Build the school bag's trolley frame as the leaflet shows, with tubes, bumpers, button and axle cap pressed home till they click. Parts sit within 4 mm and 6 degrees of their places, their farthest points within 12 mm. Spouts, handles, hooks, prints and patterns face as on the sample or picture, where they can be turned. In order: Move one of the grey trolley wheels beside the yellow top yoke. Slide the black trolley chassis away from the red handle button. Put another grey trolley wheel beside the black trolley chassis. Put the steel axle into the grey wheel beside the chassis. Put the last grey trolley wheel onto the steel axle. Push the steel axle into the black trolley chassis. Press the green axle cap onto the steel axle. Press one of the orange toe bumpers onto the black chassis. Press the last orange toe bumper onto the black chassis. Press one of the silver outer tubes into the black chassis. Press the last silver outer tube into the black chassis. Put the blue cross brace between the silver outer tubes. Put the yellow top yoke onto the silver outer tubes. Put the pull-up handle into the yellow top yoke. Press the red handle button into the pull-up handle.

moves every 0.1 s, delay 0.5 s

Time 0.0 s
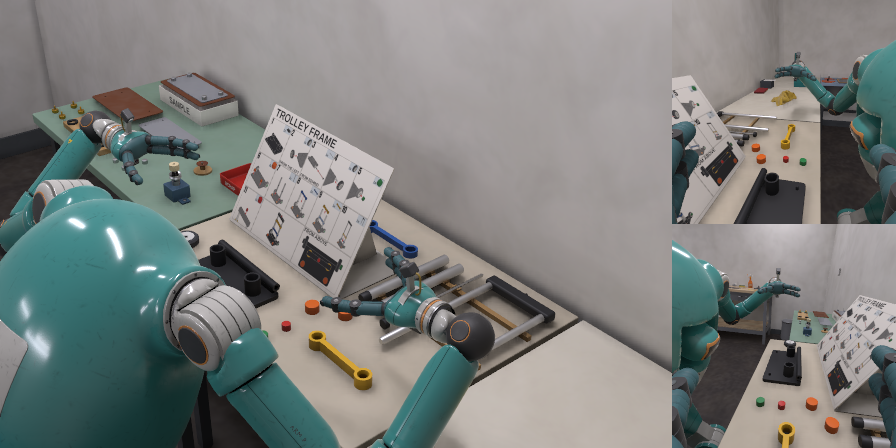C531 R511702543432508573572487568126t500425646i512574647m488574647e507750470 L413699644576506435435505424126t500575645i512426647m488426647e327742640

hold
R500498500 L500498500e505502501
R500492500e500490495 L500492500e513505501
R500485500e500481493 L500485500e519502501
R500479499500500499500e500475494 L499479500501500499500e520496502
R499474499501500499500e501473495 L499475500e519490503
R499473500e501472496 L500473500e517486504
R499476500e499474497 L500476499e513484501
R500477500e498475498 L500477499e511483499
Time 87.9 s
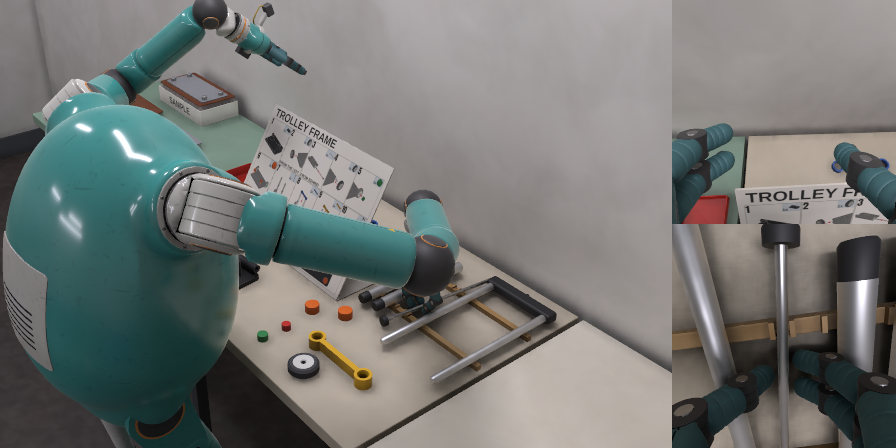C531 R544757599503600505446497584014t500484645i512515647m488515647e535682525 L474668705564564542555501416076t500547646i512454647m488454647e379677690

R500500501500502499500
hold
Ri500504501
hold
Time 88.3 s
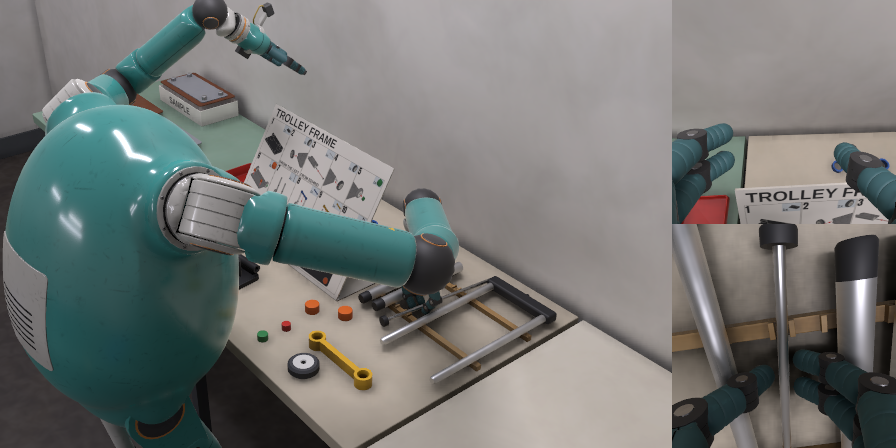C531 R544757599503600504448498585014t500484645i512515647m488515647e535682525 L474668705564564542555501416076t500547646i512454647m488454647e379677690

hold
Rt500504500i500497500m500494499
Ri500496500m500494500
Rt500504500i500495500
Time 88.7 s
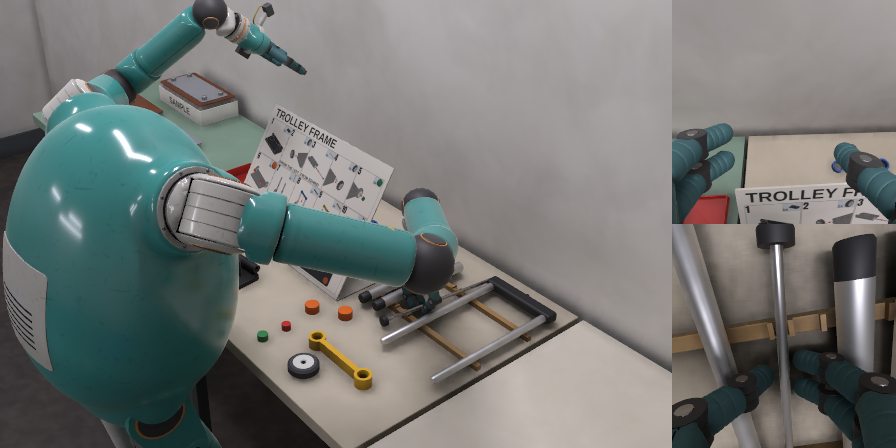C531 R544757599504600504450499586014t500484645i512515647m488515647e535682525 L474668705564564542555501416076t500547646i512454647m488454647e379677690

R500500500499500500500t500504500i500495500m500495500
R500500500t500499500i500495500m500499500
Rt500499500i500495500
Rt500505498i500497498m500495498
Rt500513495i500494497m500491496
Rt500518492i500490495m500487495
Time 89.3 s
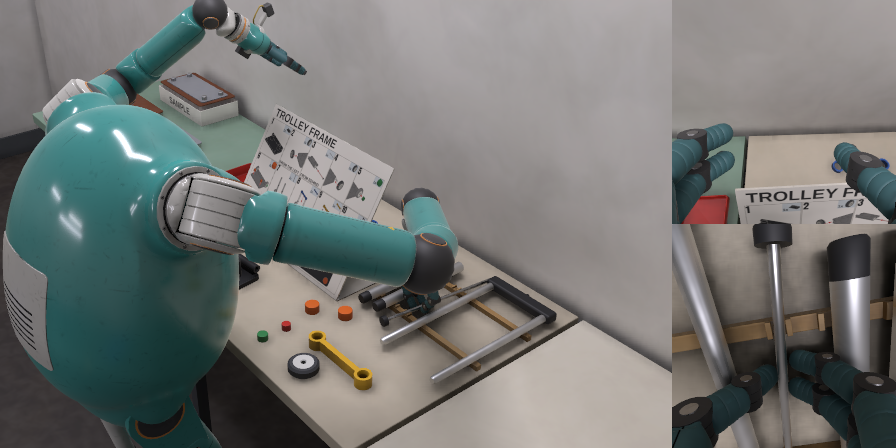C531 R544757599504600504450499587007t500487645i512512647m488510647e535682526 L474668705564564542555501416076t500547646i512454647m488454647e379677690

Ri500489495m500487494
hold
Ri500488495
hold
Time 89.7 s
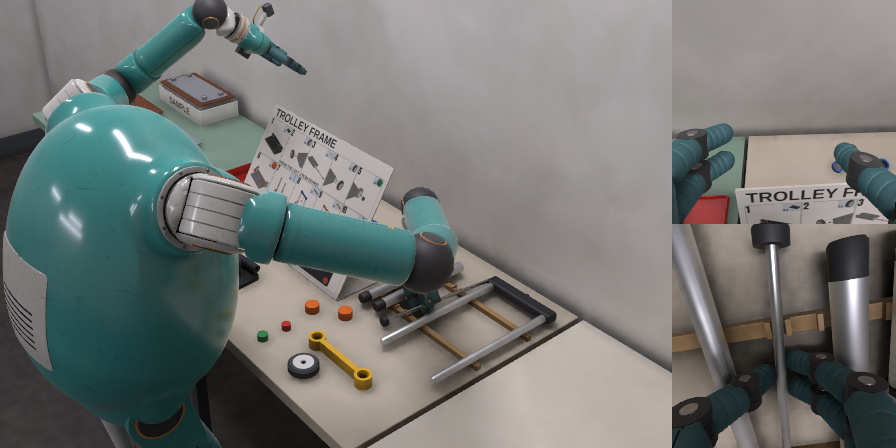C531 R544757599504600503450500586006t500486646i512508647m488509647e535682526 L474668705564564542555501416076t500547646i512454647m488454647e379677690

hold
R500495500
R500490500
R500488500
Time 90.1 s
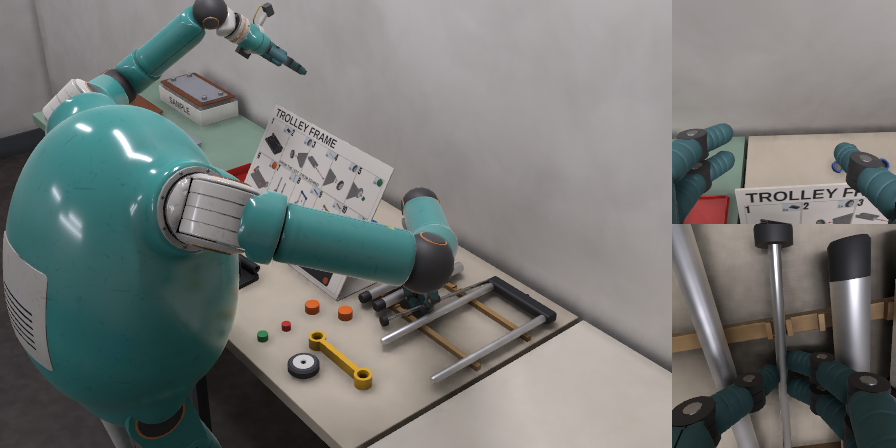C531 R544757599504600503450500586002t500489645i512509647m488509647e535682526 L474668705564564542555501416076t500547646i512454647m488454647e379677690

R500489500
R500493500
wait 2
R500492500
R500482500500501500500
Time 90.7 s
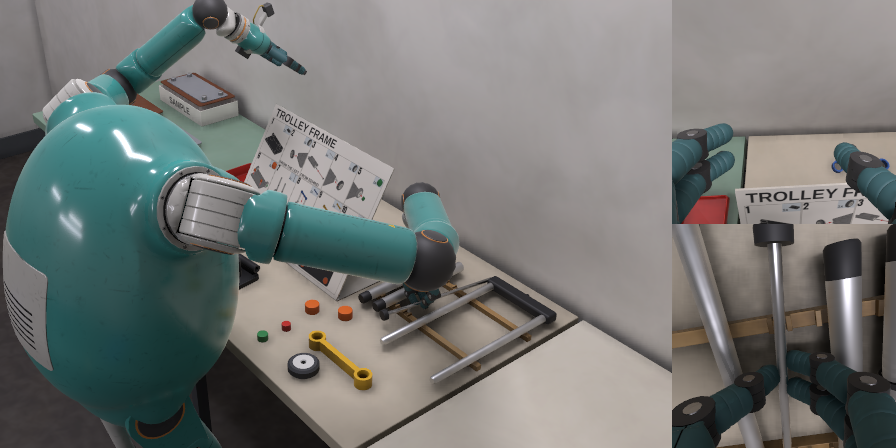C531 R544754599504600503450499586002t500489645i512509647m488509647e536681526 L474668705564564542555501416076t500547646i512454647m488454647e379677690

R499471500500503500500
R499464498500504500500
R498458498500506500500e506477496
R498454497500507500500e505474497
